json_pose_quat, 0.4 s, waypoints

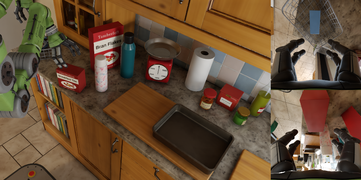R 502 22 183, 16 -48 -86, 95 31 0, 99, tips 18 -57 146, 18 57 147, -18 57 147, -18 -57 147. L 537 425 226, 0 0 -100, 37 -93 0, 63, tips 18 40 146, 18 -39 146, -18 -39 146, -18 39 146. Camera -56 -811 903, 59 43 -69, 64 -76 7
{"right": {"position": [0.502, 0.022, 0.183], "rotation": [0.212, 0.566, 0.782, -0.153], "gripper": 0.099, "thumb": [0.018, -0.057, 0.146], "index": [0.018, 0.057, 0.147], "middle": [-0.018, 0.057, 0.147], "ring": [-0.018, -0.057, 0.147]}, "left": {"position": [0.537, 0.425, 0.226], "rotation": [0.002, -0.982, -0.188, 0.000], "gripper": 0.063, "thumb": [0.018, 0.040, 0.146], "index": [0.018, -0.039, 0.146], "middle": [-0.018, -0.039, 0.146], "ring": [-0.018, 0.039, 0.146]}}

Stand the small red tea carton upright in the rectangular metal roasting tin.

{"right": {"position": [0.498, 0.026, 0.167], "rotation": [0.211, 0.565, 0.783, -0.152], "index": [0.018, 0.058, 0.146], "middle": [-0.018, 0.058, 0.146], "ring": [-0.018, -0.058, 0.146]}, "left": {"position": [0.537, 0.424, 0.227], "index": [0.018, -0.040, 0.146], "middle": [-0.018, -0.040, 0.146], "ring": [-0.018, 0.040, 0.146]}}
